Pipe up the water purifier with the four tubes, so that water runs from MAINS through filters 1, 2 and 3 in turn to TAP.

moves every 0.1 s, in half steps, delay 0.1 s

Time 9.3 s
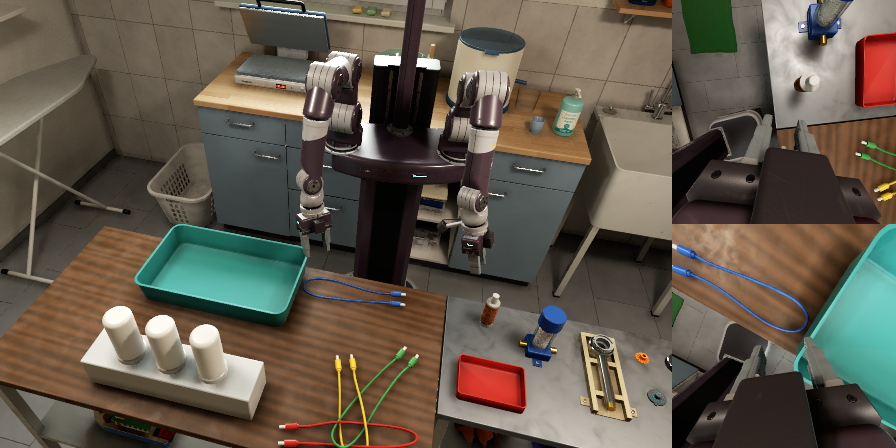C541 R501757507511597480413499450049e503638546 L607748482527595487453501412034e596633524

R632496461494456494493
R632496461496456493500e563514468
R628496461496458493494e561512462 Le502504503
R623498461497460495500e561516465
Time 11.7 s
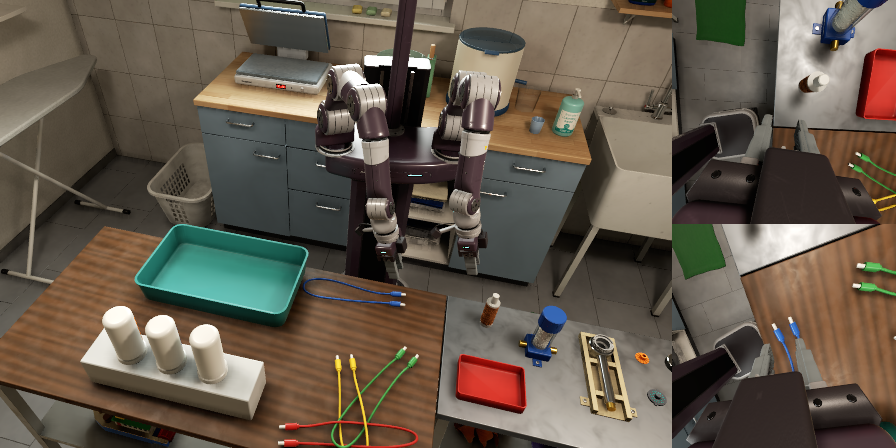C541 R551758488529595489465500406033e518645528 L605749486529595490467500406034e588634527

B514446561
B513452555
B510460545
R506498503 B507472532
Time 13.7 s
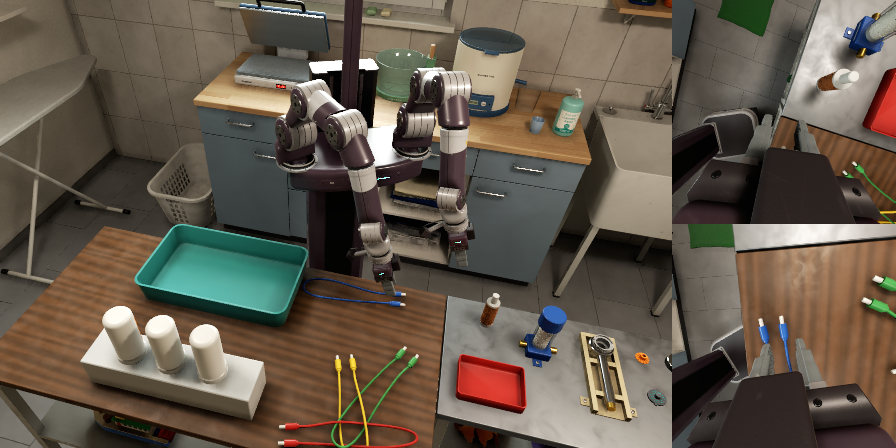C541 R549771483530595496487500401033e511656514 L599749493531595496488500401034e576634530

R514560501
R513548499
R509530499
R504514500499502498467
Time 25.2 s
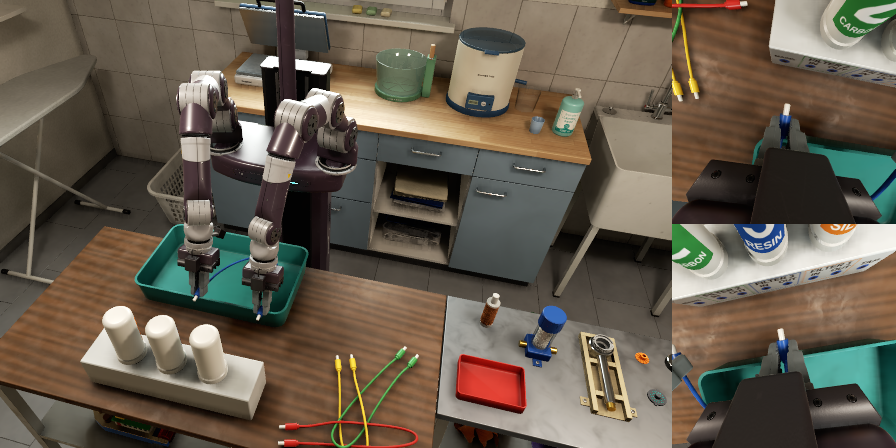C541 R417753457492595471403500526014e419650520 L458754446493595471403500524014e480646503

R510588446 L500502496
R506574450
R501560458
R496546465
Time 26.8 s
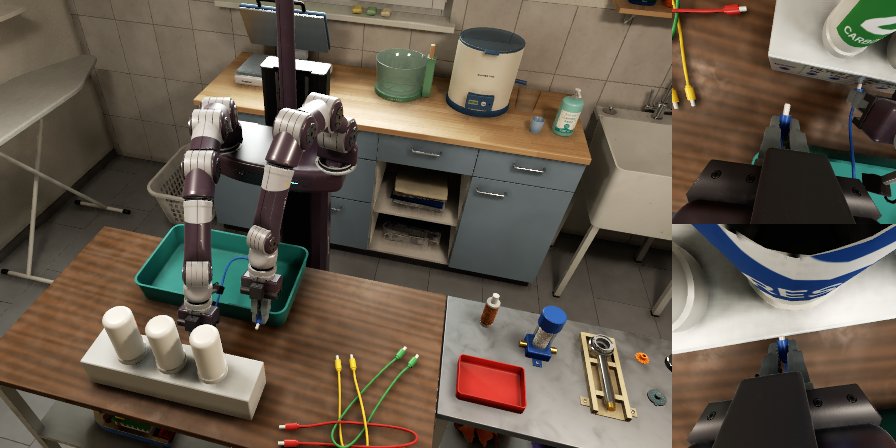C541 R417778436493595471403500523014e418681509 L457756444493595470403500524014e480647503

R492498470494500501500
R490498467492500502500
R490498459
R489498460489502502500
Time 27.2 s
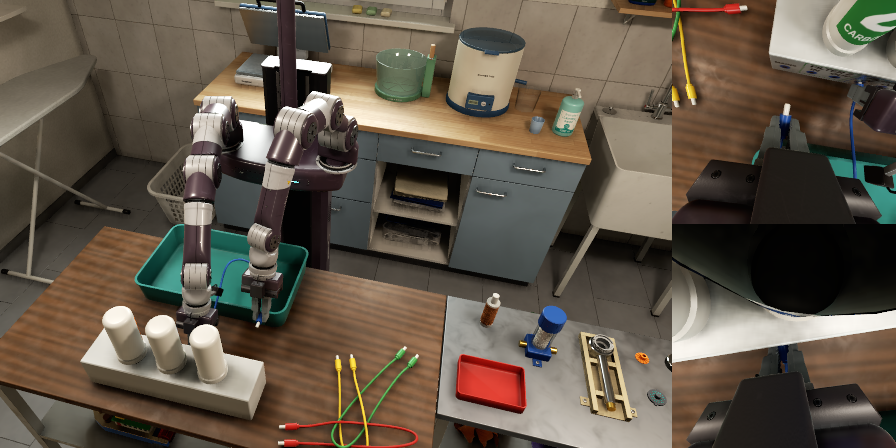C541 R416778435493596471403500523014e418686509 L458755445493595470403500524014e479647502

R491498468489500502500
R494498478494500501500
R497498490496500500500
R499498503
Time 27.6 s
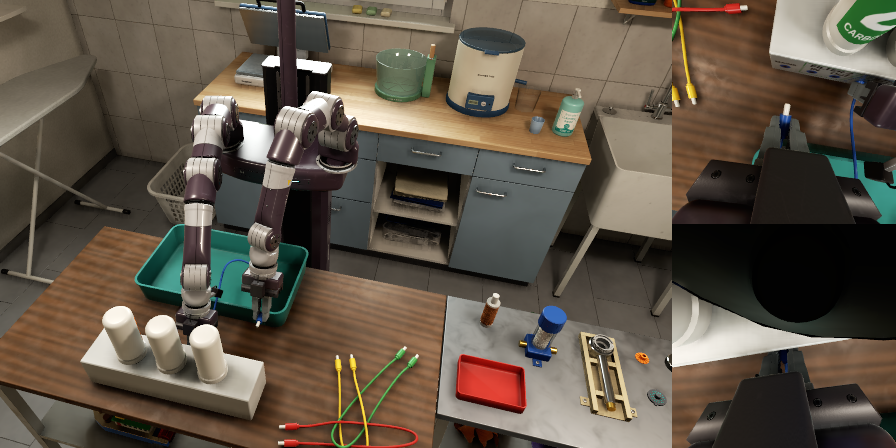C541 R416778434493595471403500524014e418687508 L458755445493595470403500524014e479648502

R502496511497500499500
R502496511
R502496511
hold
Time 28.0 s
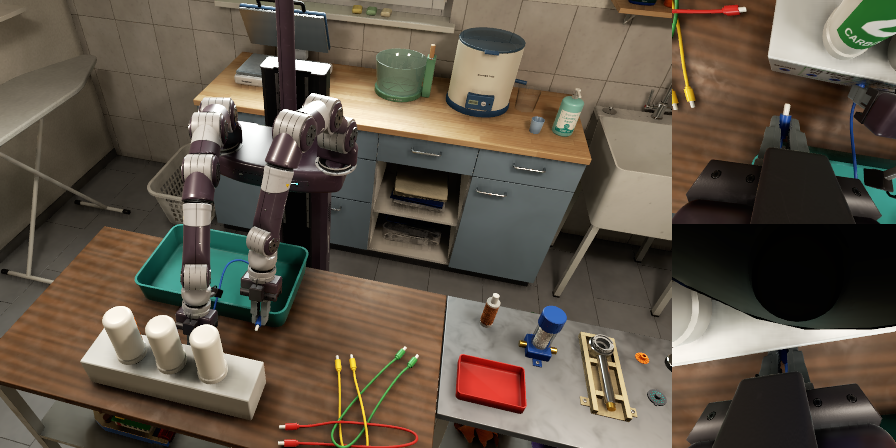C541 R416778434493595470403500524014e418682509 L457756443493595470403500524014e479647502

hold
R502496511501500502516
hold
R502496511500500500500
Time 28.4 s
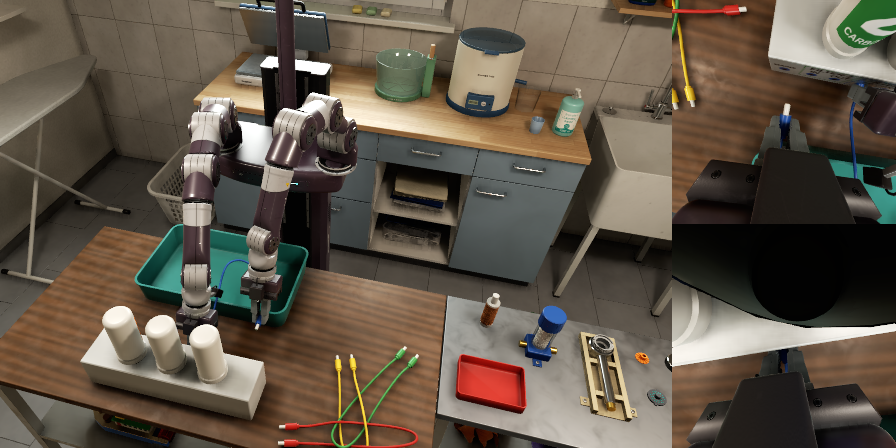C541 R416778435492595470403500524030e418682509 L457756444493595470403500524014e480647503

hold
R499496503
R502478508
R504452519
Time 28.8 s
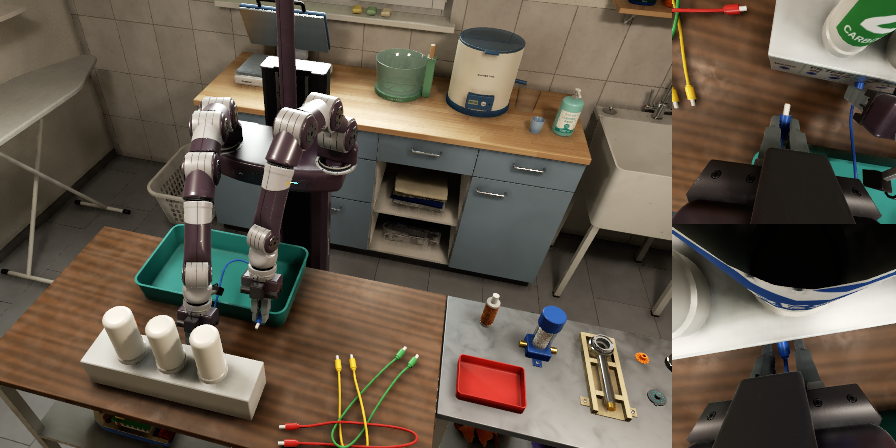C541 R416777436493595470403500524030e418679509 L457756444493595470403500524014e479647503

R502422524496498500500
R500400523492494502496
R492382514488490503500
R486368504481488504497
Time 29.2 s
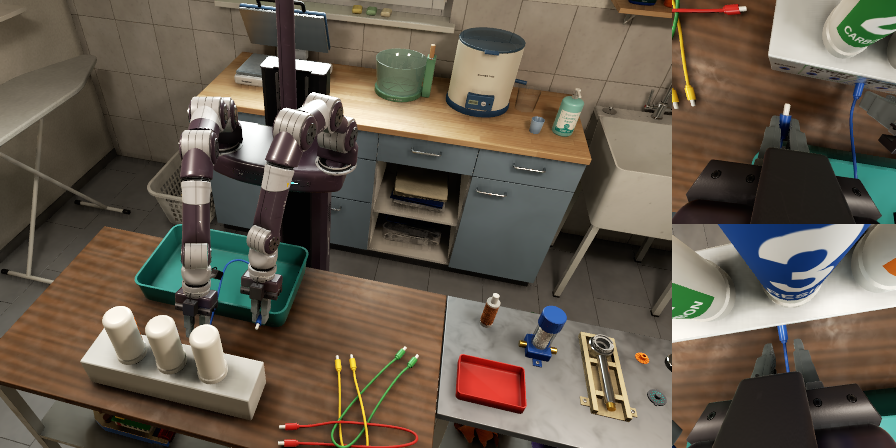C541 R417762439493594466402500522026e418664513 L457756444493595470403500524014e480647503

R482368497479488503500
R480370489479486503500 L496498500
R477386467481488504500 L478502499
R473406442483490503497 L456508496
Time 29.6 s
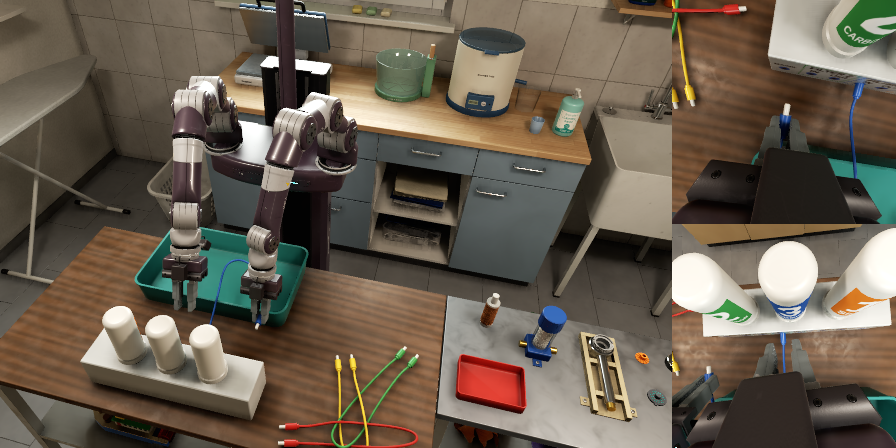C541 R413734438494587451401500512023e416643523 L457756444493595470403500524014e479647502

R473442421489492502500 L430520494
R473472414493496500500 L414536494
R480492429 L421552495
R486502448 L434564494
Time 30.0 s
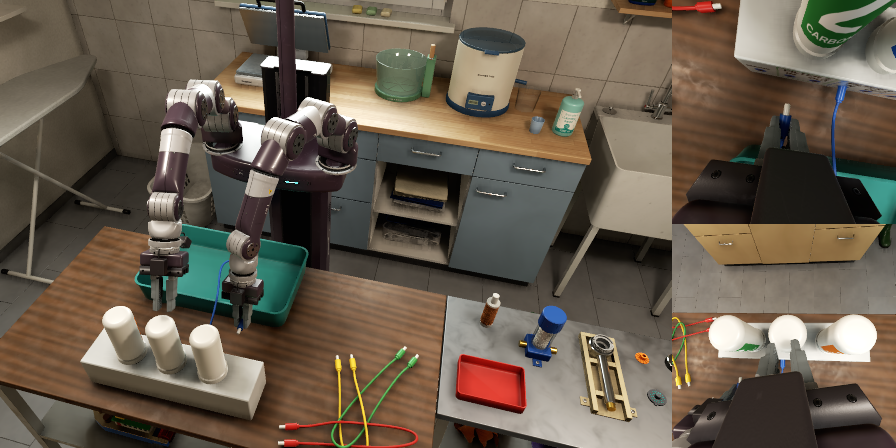C541 R407720422497583444400500506020e412646519 L443761442493595470403501524014e471655502

R495512475 L457560490
R501522495 L477552483
R504526502498500501500 L490540483
R502526503 L495528484
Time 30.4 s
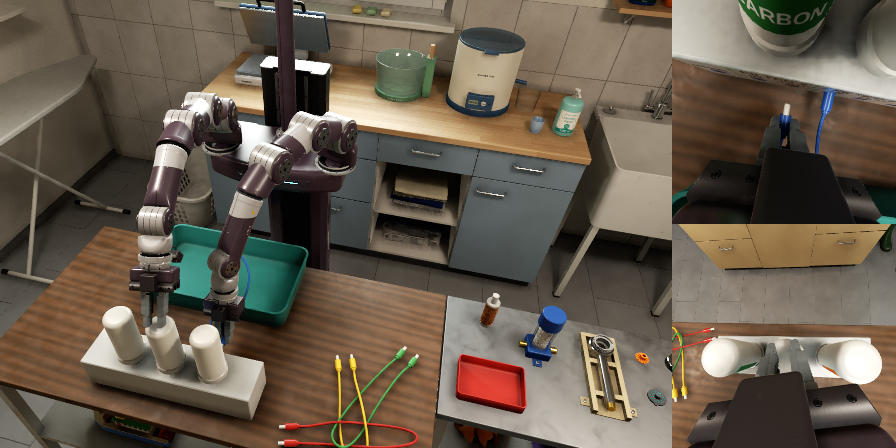C541 R405723415497582443400500506020e411655514 L432774440493595470403501524014e464672500

R502526503 L498516489
L501508495
hold
hold
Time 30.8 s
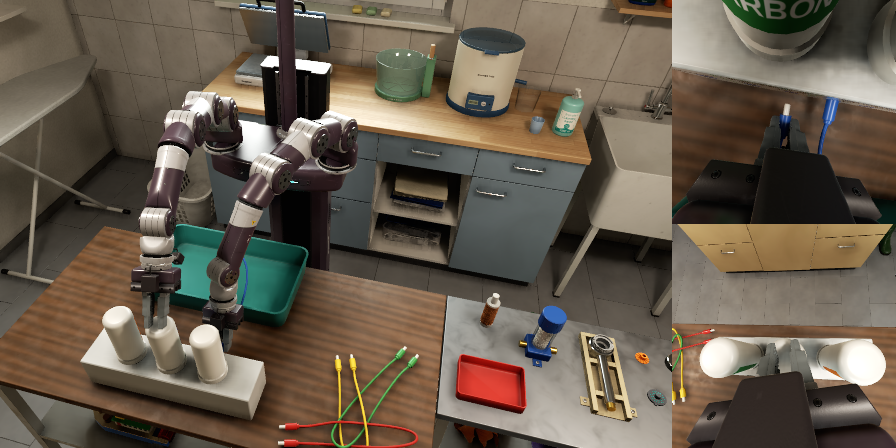C541 R405724415497581441400500506020e411656514 L432778437493595470403500524014e464678498

hold
hold
L501500497
L500500496
hold
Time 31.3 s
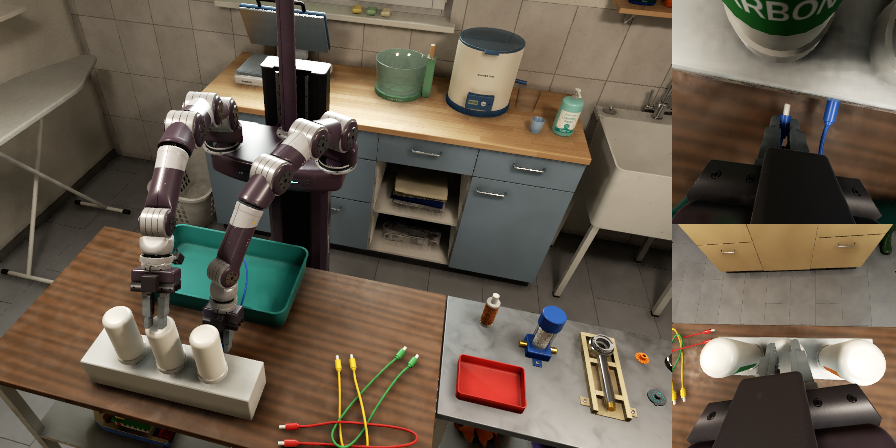C541 R405724415497581441400500506020e411656514 L432778437493595470403500524014e464678498

hold
hold
L497498490501502502500
L494496485501504502500
L495498484
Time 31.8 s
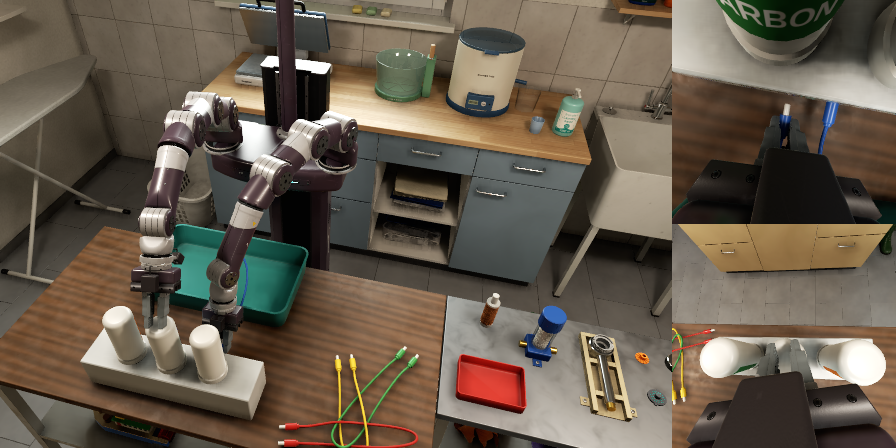C541 R405724415497581441400500506020e411656514 L431778436492595470403500525014e464680498

L497500483
R502528503 L496500481
R502530503 L494498478
R501532506 L494498473497500499500
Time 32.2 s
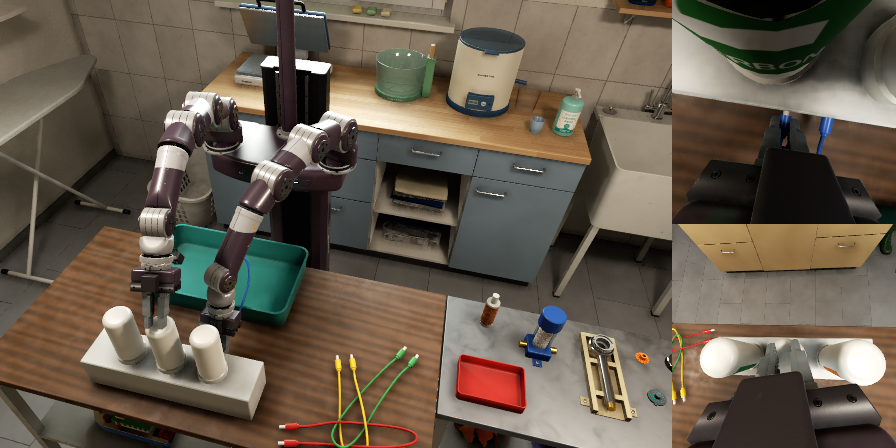C541 R405724415497581441400500506020e411656514 L430778433492595471403500526014e464683497

R503534510 L493500467494500501500
R504534514 L491500464
R505536516 L491498457491500505500
R504536514
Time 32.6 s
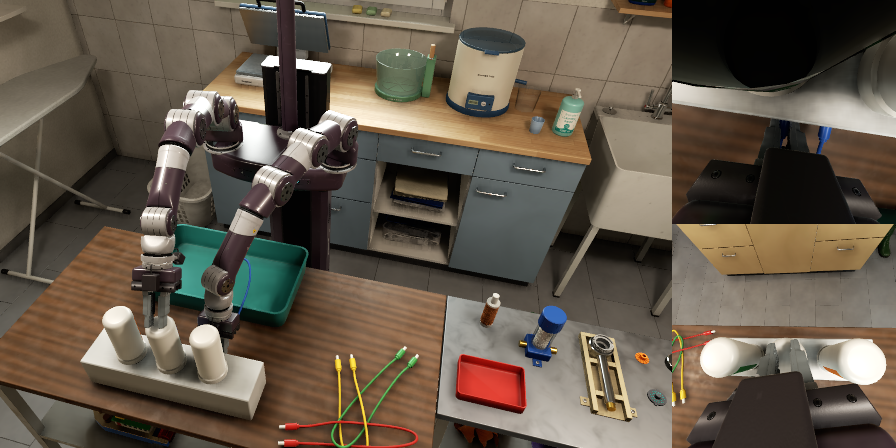C541 R405724415496580439400500506020e411655514 L430778431493596472403501526014e465688496

R503536510 L493498467
R501536502 L494498478494500501500
R499536498 L498498489
R500534496 L500498500496500500500
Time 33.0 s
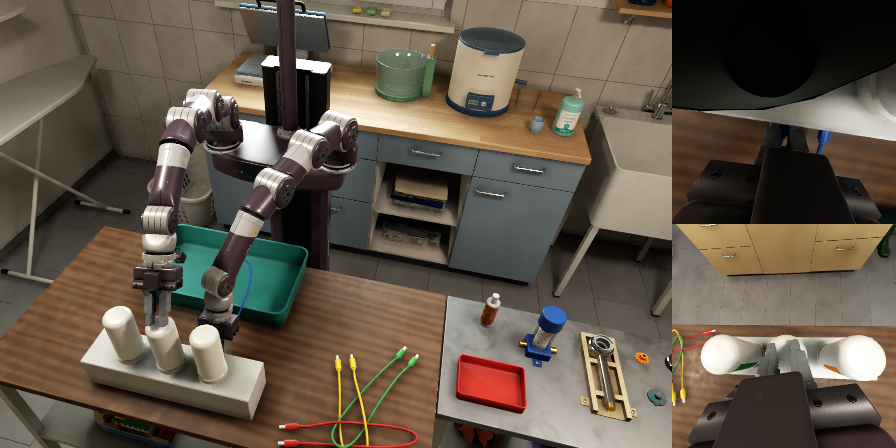C541 R406724416496580440400500507020e411655515 L430778430492596471403500526014e465688496

R499532494 L502498508498500501500
R498532492 L502498511
L502498511502500499500
hold
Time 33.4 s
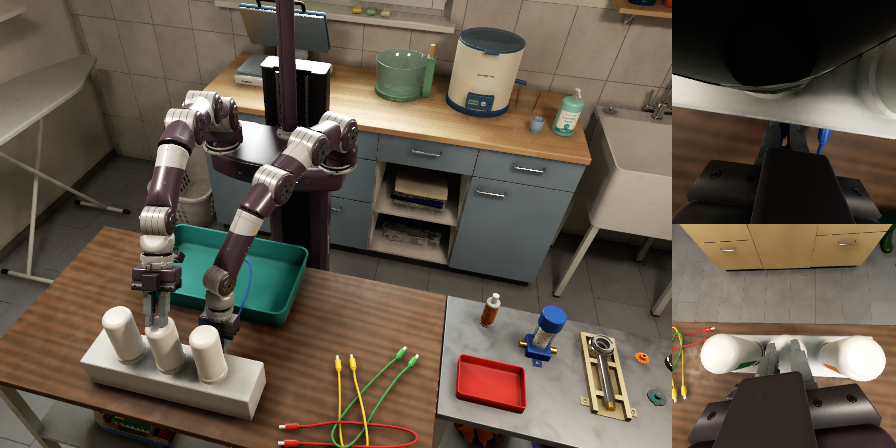C541 R406724416497582442400500506020e411655514 L429778430491595469403500526014e465685496

hold
L502498511503500498516
hold
hold
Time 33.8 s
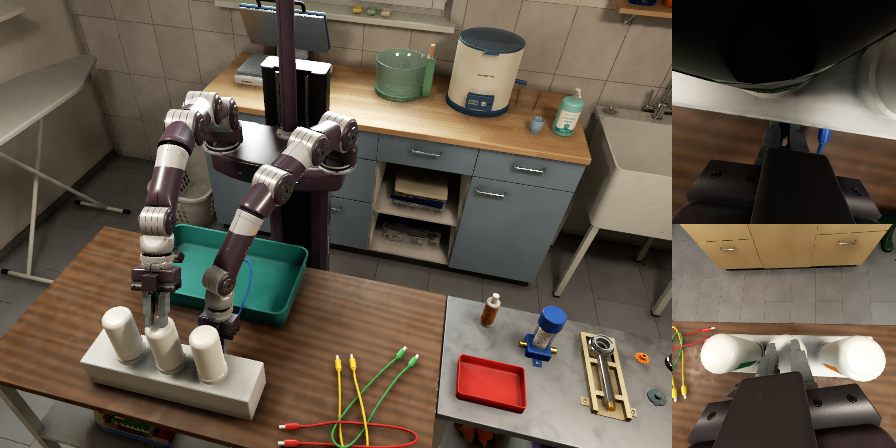C541 R406724416497582443400500506020e411655514 L430778431492595470403500526028e465685496

hold
L503494501
L504474507
L511450515500492500500
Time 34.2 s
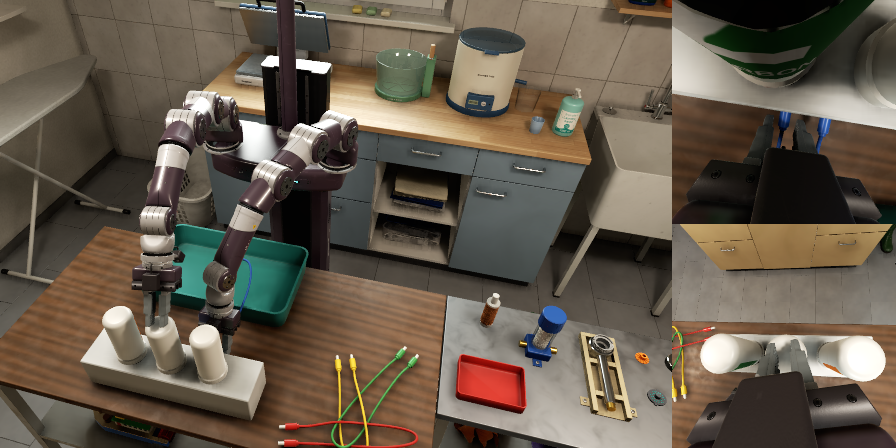C541 R406724416497582442400500506020e411656514 L430774433492595470403500526030e464679497

L523436524500478500500
L536444526503462501500
L546466520504446500500
L554484513503438498500
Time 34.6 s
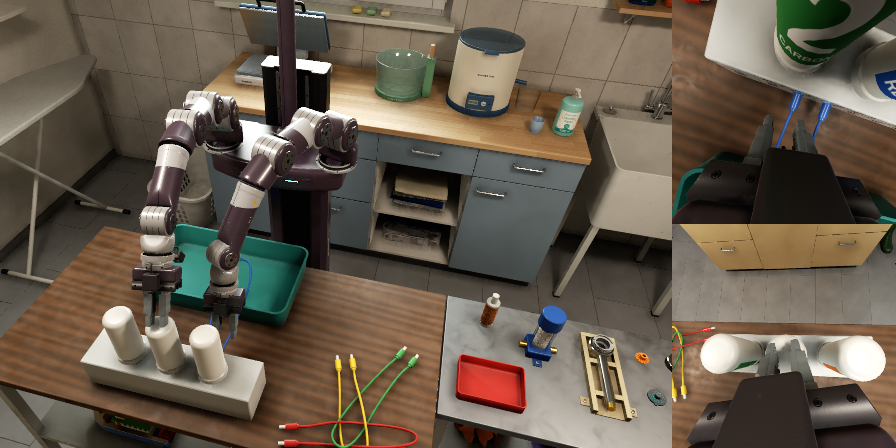C541 R406724416497581442400500506020e411656514 L436763438498595469400499505030e466666500

L555490512502436499500
L554492513503436501500
L554492513503434501500
R499520494 L555492515503434498500
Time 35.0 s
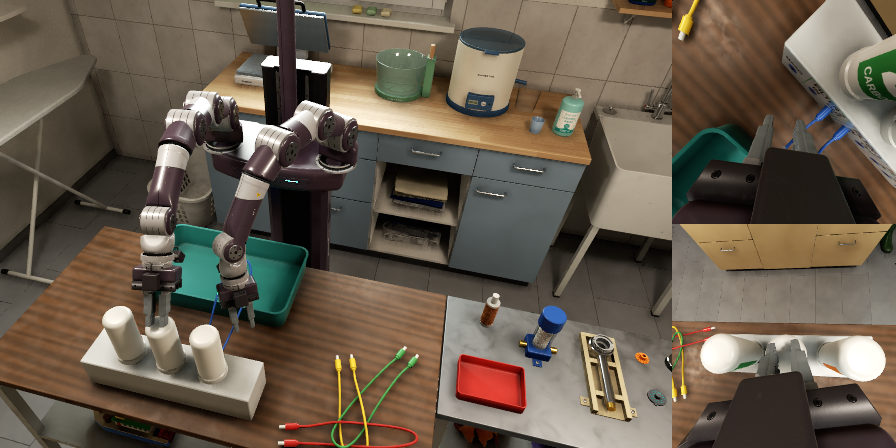C541 R406724416497581442400500506020e411656514 L448760442512595473409499458030e468660502

R499496494 L552492514502436499500
R501478518503502501500 L551494517503436501503
R505466564505502501500 L554490522503436501500
R517476610512510500503 L554488529500436500500
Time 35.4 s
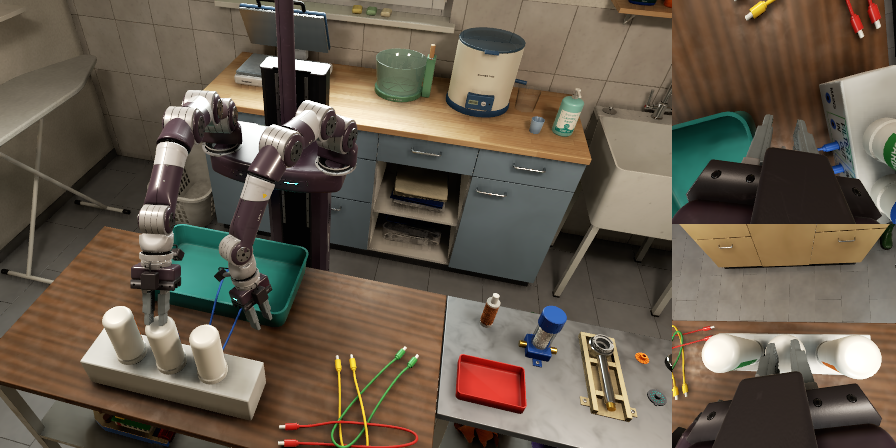C541 R405722418497583444400500506020e411653516 L460759445523596484441500419033e471658501

R533506629522522501500 L552488530500438500500
R545532626527534503500 L552494526500438500500
R554548617530544504500 L550498519500436500500
R556552613527548503505 L548500519501436502500
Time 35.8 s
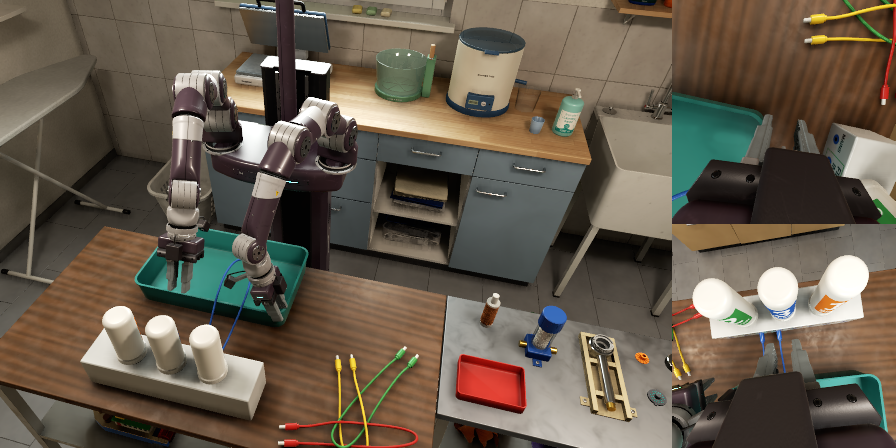C541 R414724445487590459403497525023e417637527 L471757451527596495486499401033e476655500

R558550617523548503500 L549498520501436502500
R558546617513548502500 L548498523500438500500
R560546616502548499500 L547496526500438500500
R560544611494546494505 L546496524498438501500
